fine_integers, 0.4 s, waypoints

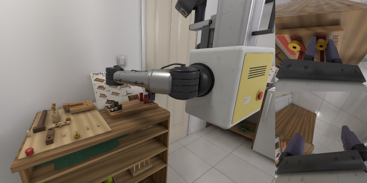R 388 -385 268, 0 0 -100, -82 -57 0, 94. L 480 37 64, 0 0 -100, -96 27 0, 27. Base. Camera -252 589 367, 83 -49 -26, -51 -86 -2
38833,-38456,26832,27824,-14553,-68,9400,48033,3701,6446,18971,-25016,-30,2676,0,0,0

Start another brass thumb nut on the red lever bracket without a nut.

38830,-38446,26833,27826,-14554,-68,9400,48030,3698,6246,15141,-27550,-38,1,3,1,-2
